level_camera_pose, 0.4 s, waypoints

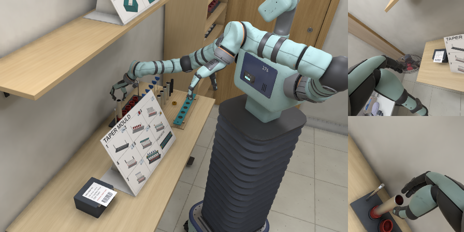R -248 909 1310, -3 100 -5, -100 -2 5, 32, tips 12 17 105, 17 62 106, 3 62 105. L 117 516 801, 0 100 0, 86 0 51, 81, tips 13 10 103, 18 -89 104, 3 -90 105. Base. Camera 1067, 3 61 79, 100 -5 0
R438727578497600495400498505032t500500500i500500500m500500500 L529629450500600500586500551081t500500500i500500500m500500500 B500500500

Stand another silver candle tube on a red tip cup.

R456719587499600496401498485033i500499500
